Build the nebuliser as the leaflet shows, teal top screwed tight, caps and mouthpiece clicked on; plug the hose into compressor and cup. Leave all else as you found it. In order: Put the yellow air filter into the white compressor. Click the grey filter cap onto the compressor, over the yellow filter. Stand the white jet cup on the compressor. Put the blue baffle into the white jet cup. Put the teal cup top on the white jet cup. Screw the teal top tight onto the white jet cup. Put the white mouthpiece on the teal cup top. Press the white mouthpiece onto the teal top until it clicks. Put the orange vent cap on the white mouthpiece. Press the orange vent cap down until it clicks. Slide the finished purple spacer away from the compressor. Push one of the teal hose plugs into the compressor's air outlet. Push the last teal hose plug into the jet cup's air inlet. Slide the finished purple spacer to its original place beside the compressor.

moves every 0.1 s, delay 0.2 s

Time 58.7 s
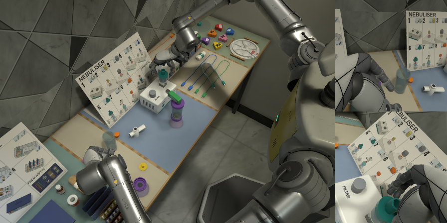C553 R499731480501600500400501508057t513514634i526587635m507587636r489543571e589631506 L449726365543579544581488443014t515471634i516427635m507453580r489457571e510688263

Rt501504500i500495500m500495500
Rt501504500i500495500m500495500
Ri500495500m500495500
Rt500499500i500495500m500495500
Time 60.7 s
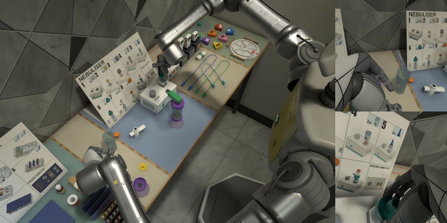C553 R499731480501600498490502599041t514521634i526578635m507578635r489545561e567637494 L449726365543579544581488443014t515471634i516427635m507453580r489457571e510689263

R502501500501554498500t502529492
R502502499501549499500t502529492
R503501499500540499500t502529492
R503501500500527499500t502529493
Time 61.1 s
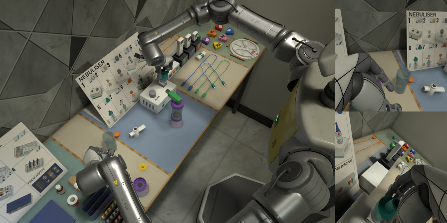C553 R499732480501600499569500572041t514521634i526578635m507578635r488547560e556647486 L449726365543579544581488443014t515471634i516427635m507453580r489457571e510688263

R502501500500513499500t502529493
R502501500t502529493
Rt502529492
Rt502529492
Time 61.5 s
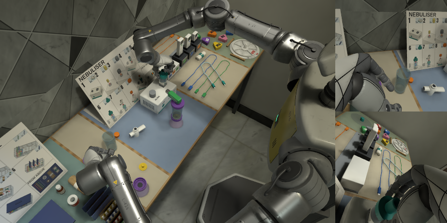C553 R499732480501600499581500559041t514521634i526578635m507578635r488547560e554650484 L449726365543579544581488443014t515471634i516427635m507453580r489457571e510688263

Rt501515497i499493499m500493498
R502500500t500500501i500499500m500499500
Rt500499500i500501500m500501500
R502500500
Rt500501500i500501500m500501500
R502499500t500500499i500501500m500501500
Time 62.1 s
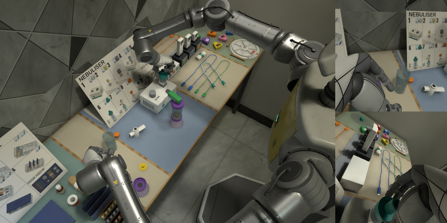C553 R499732480501600499581500559045t513518634i526579635m507579635r488547560e555650484 L449726365543579544581488443014t515471634i516427635m507453580r489457571e510688263

R502499500500496500500t499496500i500505500m500505500
R501499500500488501500t499493500i500509500m500508500r500498505
R501498500499475501500m500508500r500499505
R501498500499460501500t500497500r500499506
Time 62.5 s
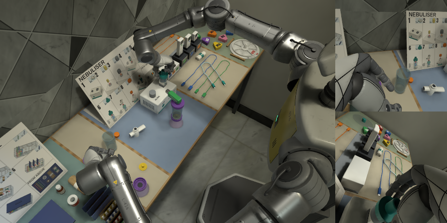C553 R499732480501600499576500566054t513514634i526584635m507584635r488546561e555649484 L449726365543579544581488443014t515471634i516427635m507453580r489457571e510688263

R501499501500450501500r501499505
R501499500500447501500t500501500i499501500r501499505
R501498500500447501500r500498504
R501499500499447501500
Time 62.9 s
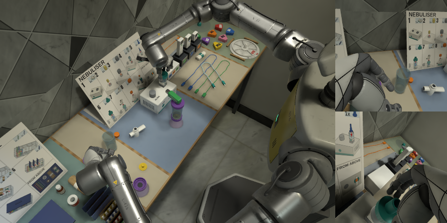C553 R499731480502600499505501600061t512512634i526589635m507589635r489544570e562640491 L449726365543579544581488443014t515471634i516427635m507453580r489457571e510688263

R501499500499447501500r500499501e533485522
R501499501499447501500
R501499500499447501500
R502499500498447501500
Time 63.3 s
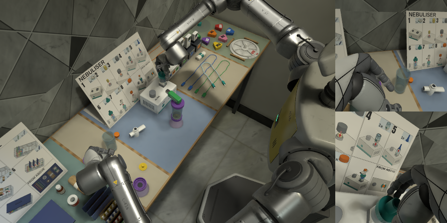C553 R499731480502600500438502579060t512512634i525589635m507589635r489543571e576634500 L449726365543579544581488443014t515471634i516427635m507453580r489457571e510689263

R502499500498451501500e527496513
R501499501498460502500
R499498501499474502500
R499499501499489502500
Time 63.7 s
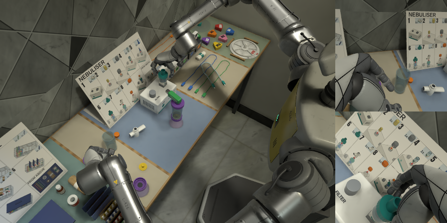C553 R499732479502600500402502518060t512512634i525589635m507589635r489543571e589632506 L449725365543579544581488443014t515471634i516427635m507453580r489457571e510688263

R500499501
hold
hold
Rt501504500i500497500m500496500
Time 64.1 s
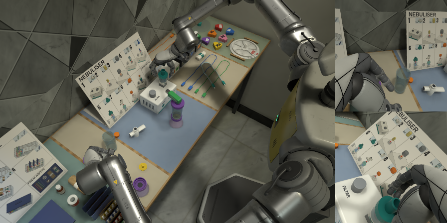C553 R499731480501600500400501508060t512512634i525589635m507589635r489543571e590632507 L449726365543579544581488443014t515471634i516427635m507453580r489457571e510688263

Rt501505500i500495500m500495500
Rt501505500m500495500
Rt501504500i500495500m500495500
Rt501504500i500495500m500495500
Rt501504500i500495500m500495500
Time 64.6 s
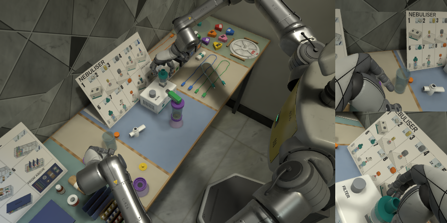C553 R499731480501600499400501508051t513517634i525584635m507584635r489543571e590632507 L449726365543579544581488443014t515471634i516427635m507453580r489457571e510688263

Rt501504500i500495500m500495500
Rt500501500i500499500m500499500
Rt501512498i500495499m500495498r500500499
Rt502523495i499490498m500491497r500500497
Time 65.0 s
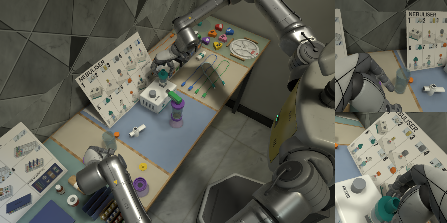C553 R499731480501600499400501508044t513519634i525580636m507579636r489543571e590632507 L449726365543579544581488443014t515471634i516427635m507453580r489457571e510688263

Rt503529493i499487497m500487496
Rt502528493i499486497r500500497
R502500499500504499500t502529492i498484496m499485495r500500497
R502501499500512499500t502528492r500500497
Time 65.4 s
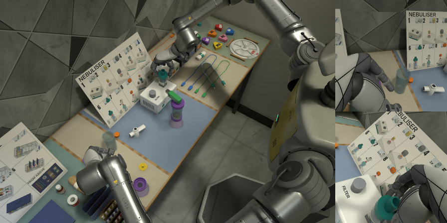C553 R499731480501600499400501508041t514522634i526579635m507578635r489543568e590632507 L449726365543579544581488443014t515471634i516427635m507453580r489457571e510688263

R502502498500525499500t502528493r500500497
R501502499501540499500t502529492m500486496r500501497
R501501500501551499500t502529492r500501497
R501501500501554499500t502529492m500487496r500501497
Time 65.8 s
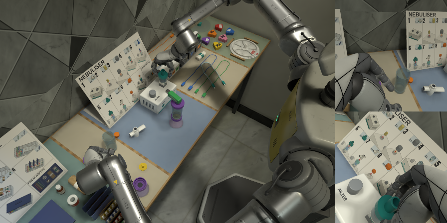C553 R499732480502600498410502543040t514521634i526579635m506578635r489544564e586633505 L449726365543579544581488443014t515471634i516427635m507453580r489457571e510688263

R501501499502554499500t502529492r500501498
R501501499502554499500t502529492m500487496
R501501499501554498500t502529492r500502499
R502501500501555498500t502529492
